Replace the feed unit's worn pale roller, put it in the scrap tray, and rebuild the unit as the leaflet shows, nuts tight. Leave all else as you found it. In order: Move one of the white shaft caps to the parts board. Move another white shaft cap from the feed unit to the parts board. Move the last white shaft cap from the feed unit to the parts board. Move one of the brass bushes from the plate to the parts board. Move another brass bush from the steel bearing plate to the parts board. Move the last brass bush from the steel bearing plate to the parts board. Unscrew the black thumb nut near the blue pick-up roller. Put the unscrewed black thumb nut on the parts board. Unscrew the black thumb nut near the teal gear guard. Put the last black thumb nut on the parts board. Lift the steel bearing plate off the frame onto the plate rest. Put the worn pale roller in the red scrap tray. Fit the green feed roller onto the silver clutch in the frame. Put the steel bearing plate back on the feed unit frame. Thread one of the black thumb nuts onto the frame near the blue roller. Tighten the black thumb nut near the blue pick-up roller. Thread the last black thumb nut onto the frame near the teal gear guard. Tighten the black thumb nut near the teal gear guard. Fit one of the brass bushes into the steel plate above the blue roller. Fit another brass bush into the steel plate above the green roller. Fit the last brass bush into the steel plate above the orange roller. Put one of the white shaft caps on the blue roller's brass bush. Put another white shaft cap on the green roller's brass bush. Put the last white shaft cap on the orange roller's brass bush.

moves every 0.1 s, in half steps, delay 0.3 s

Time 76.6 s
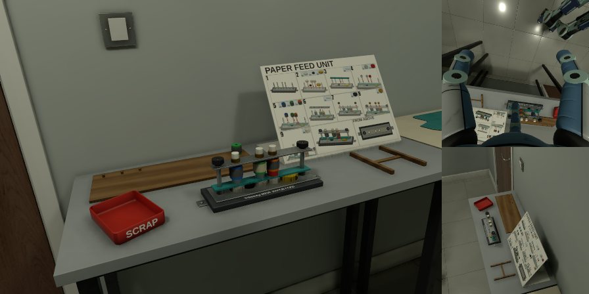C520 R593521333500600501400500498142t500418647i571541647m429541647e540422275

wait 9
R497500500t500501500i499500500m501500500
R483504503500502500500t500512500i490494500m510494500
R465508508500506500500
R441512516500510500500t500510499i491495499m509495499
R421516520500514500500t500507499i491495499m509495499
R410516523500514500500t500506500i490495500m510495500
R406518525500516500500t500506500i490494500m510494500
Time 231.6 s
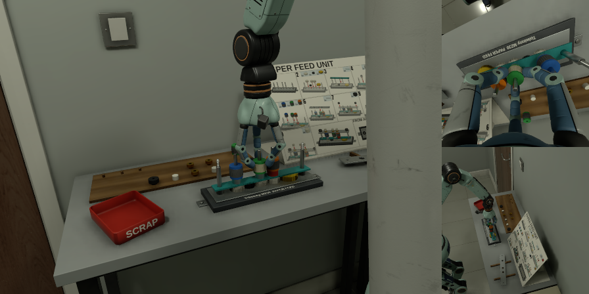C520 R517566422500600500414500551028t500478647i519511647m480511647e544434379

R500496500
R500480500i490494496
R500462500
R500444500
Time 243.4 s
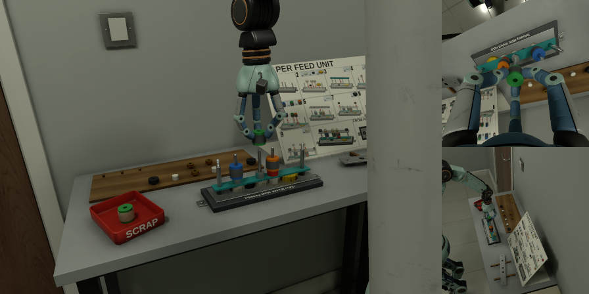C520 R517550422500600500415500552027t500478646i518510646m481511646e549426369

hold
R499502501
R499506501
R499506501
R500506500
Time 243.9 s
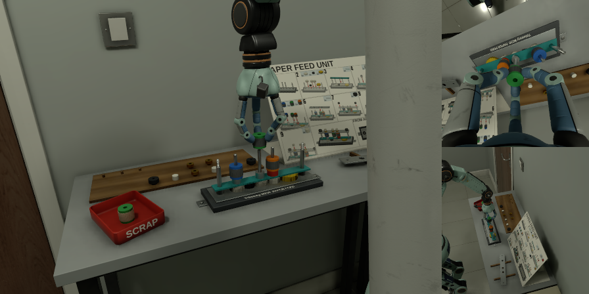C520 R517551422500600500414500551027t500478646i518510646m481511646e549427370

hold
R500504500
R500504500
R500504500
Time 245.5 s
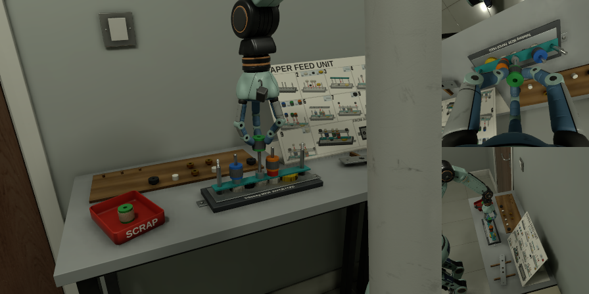C520 R517553423500600500414500551027t500478646i518510646m481510646e548427371

R497500497t500509497i490493495m510495496
R500502497t500509496m511494495
Rt500507497i492494496m508496496
R503500497m508495496
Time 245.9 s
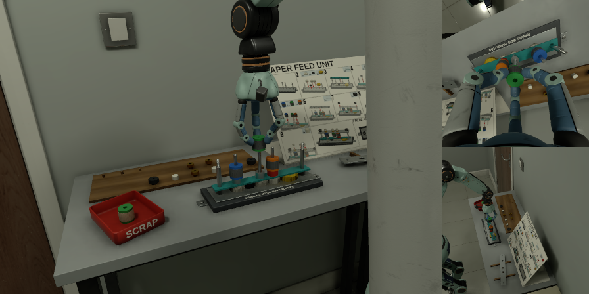C520 R516553423500600500414500551027t500478646i518510646m481511646e548428371

R504500498t500508497i490492495m510494496
Rt500507497i493494496m508496497
R502500504
hold
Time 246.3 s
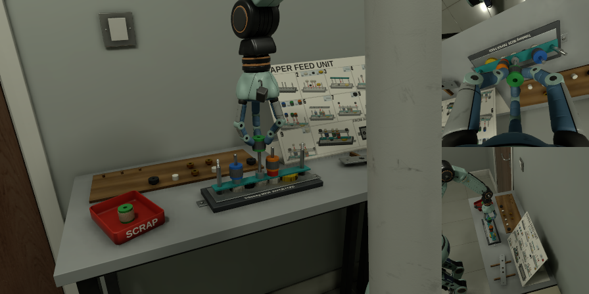C520 R517553422500600500414500551027t500478646i518510646m481511646e548427371

R499500504
R497500503
R497502500
R498502496
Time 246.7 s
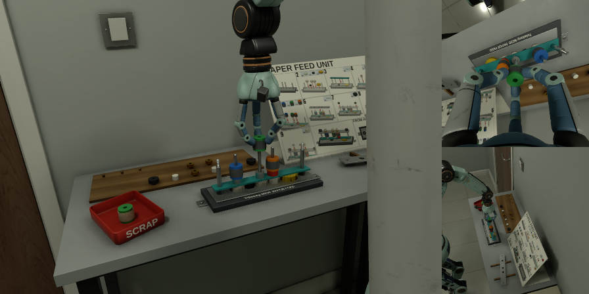C520 R517553423500600500414500551027t500478646i519510646m481511646e548427371

R500500497
Rt500508497i491494496m509494496
Rt500507498i492494497m507495497
hold
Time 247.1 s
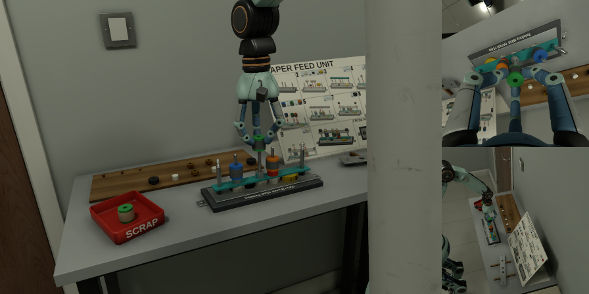C520 R517553423500600500414500551027t500478646i518510646m481511646e548428371

hold
R500502500
hold
R500504500
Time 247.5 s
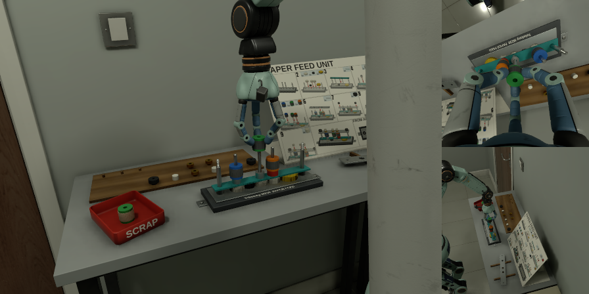C520 R517553423500600500414500551027t500478646i518510646m481511646e548428371

R500506500t500509496i490493495m510494496
R500500500t500511495i488492494m512493495
hold
hold
hold
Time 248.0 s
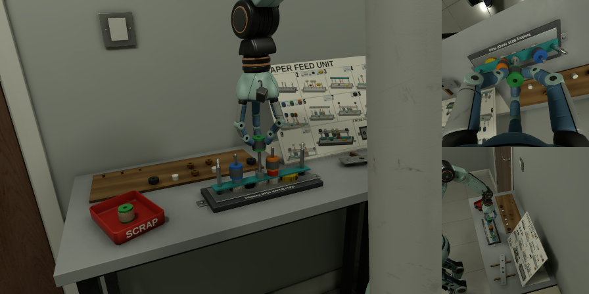C520 R517553423500600500414500551026t500479646i518510646m481511646e548428371

hold
hold
R500496500t500508496i491493495m510494495
R500490500t500507497i493494496m508496496
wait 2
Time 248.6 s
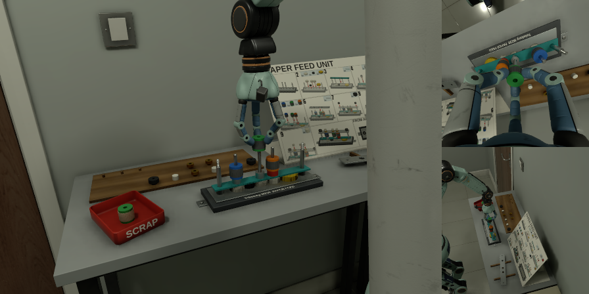C520 R517553423500600500414500551026t500479646i518510646m481510646e548428371

R500500500
hold
hold
R501502499
hold
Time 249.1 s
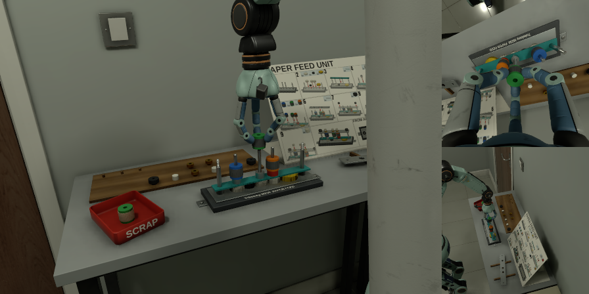C520 R517551423500600500414500551027t500478646i518510646m481511646e549427371

R501504499
R500504500
R500504500
R500504500
hold
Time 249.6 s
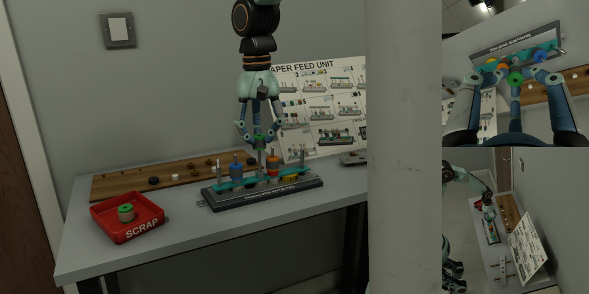C520 R517552422500600500414500551027t500478646i518510646m481511646e548427371

R500504500
R500504500
R500504500
R500506500i492495496m507495497
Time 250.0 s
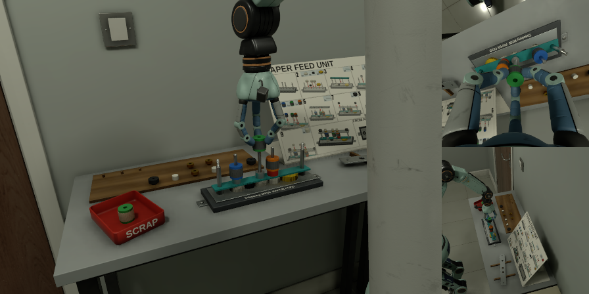C520 R517553422500600500414500551027t500478646i518510646m481511646e548428371

R500510500
R500512500
R500510500
R500510500
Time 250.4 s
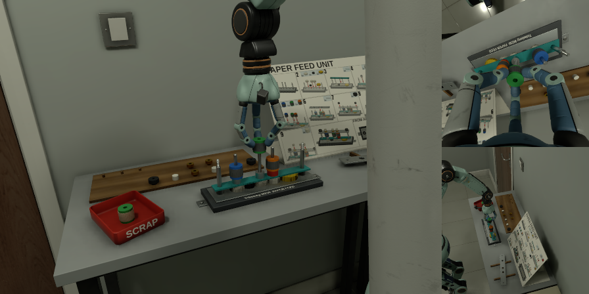C520 R517554422500600500414500551027t500478646i518510646m481511646e548428372

R500510500
R500512500
R500512500
R500510500
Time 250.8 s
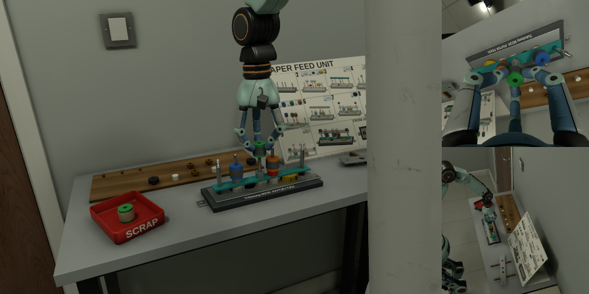C520 R517557422500600500414500551027t500478646i518510646m481511646e547429373

R500510500
R500510500
R500510500
R500512500
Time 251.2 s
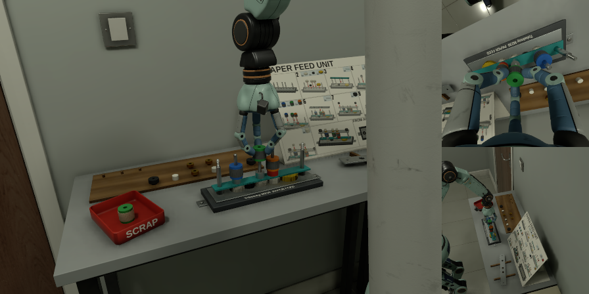C520 R517559422500600500414500551027t500478646i518510646m481510646e546430375

R500512500
R500510500
R500510500
R500510500
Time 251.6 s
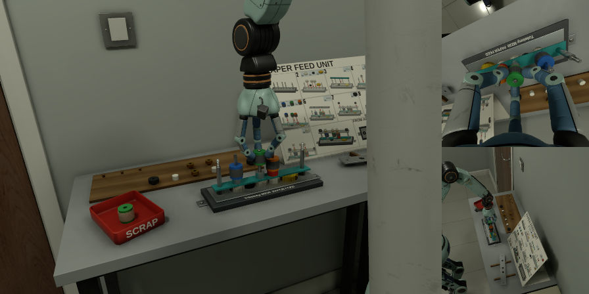C520 R517562422500600500414500551027t500478646i518510646m481510646e545431376

R500510500
R500510500
R500512500
R500512500
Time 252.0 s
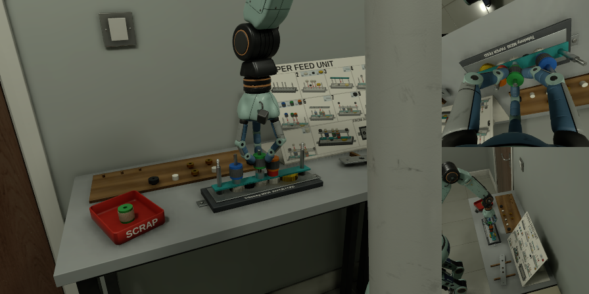C520 R517564422500600500414500551027t500478646i518510646m481510646e545432377

R500510500
R500508500
hold
R500502500
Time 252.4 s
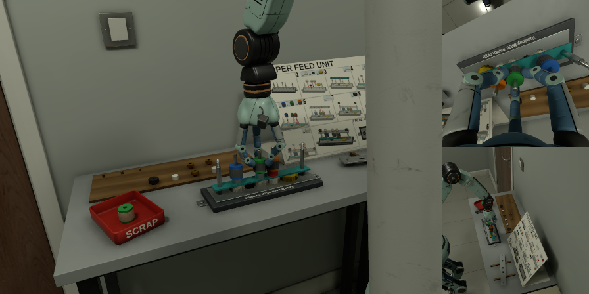C520 R517566422500600500414500551027t500478646i518510646m481510646e544433379

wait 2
R500502500500498500500t500506498i494495498m507497497
R500502500500496500500t500502499i498498499m502499499
R500500500500496500500t500499500i501501500m499501500
R500500500500494500500t500497500i503502500m497501500
R500498500500494500500t500495500i504502500m496502500
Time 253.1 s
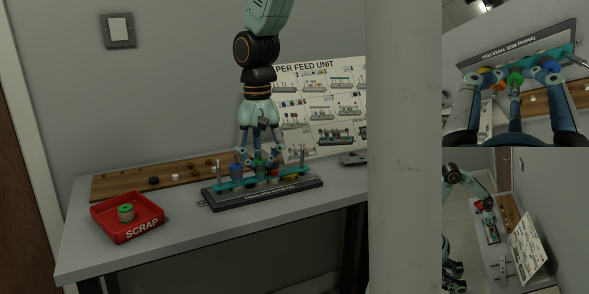C520 R517567422500600500414500551027t500478646i518510646m481510646e544434379

R500494500500496500500t500482500i516509500m485509500
R500478500
R500460500
R500440500t500496500i505503500m496503500
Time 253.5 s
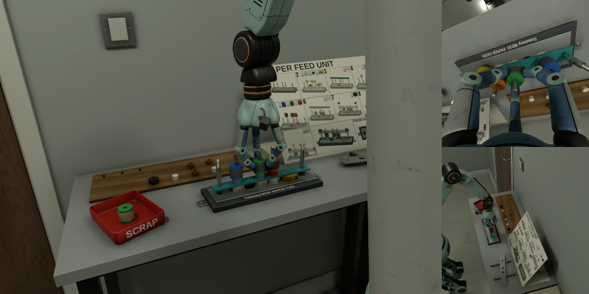C520 R517567422500600500412500547033t500475646i521512646m478512646e544434379

R504428501500502500500
R516434506500510500500
R534450513499520499500
R555476521499522499500
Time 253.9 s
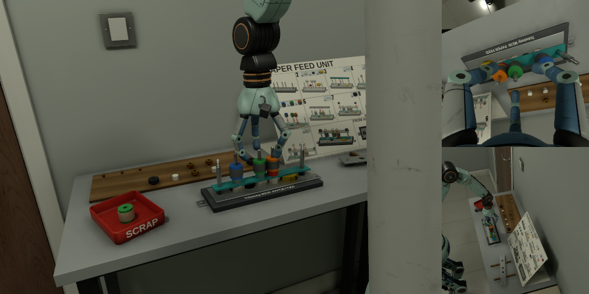C520 R517559422500600500412500547065t500459646i535520646m465520646e546430374

R572500526500522500500
R586512531500522500500
R593516535500524500500
R598518536500526500500
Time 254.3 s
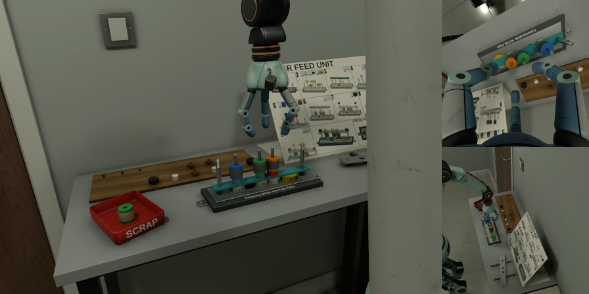C520 R524548425500600500418500557065t500459646i535520646m465520646e552425369

R599518535499526499500
R599516535500526497500
R596516535501524499500
R598516536501524499500
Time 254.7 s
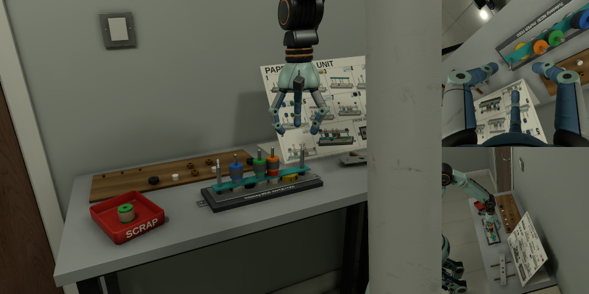C520 R544551433499600500429499571066t500459646i535520646m465520646e558427373

R598518536500524497500
R598518536501526499500
R599518535501526499500
R599516535501524499500
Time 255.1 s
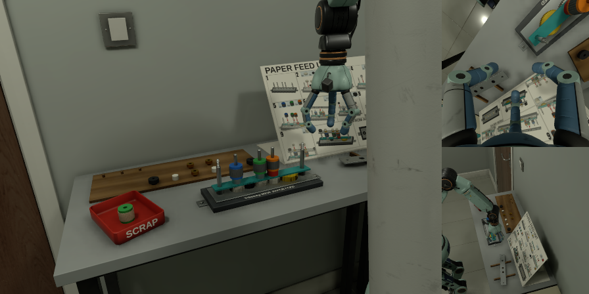C520 R565554441499600500444500583066t500459646i535520646m465520646e565430380

R596518535500524497500
R589522533500526497500
R583530531501526499500
R563550523501524499500
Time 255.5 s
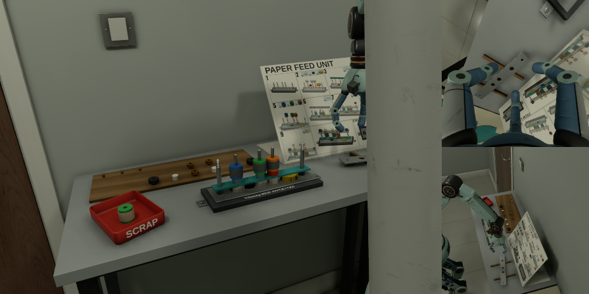C520 R586558449499600500461500592066t500459646i535520646m465520646e574436388

R543566515501524499500
R520560508501518499500
R506544503501508499500
R500522500
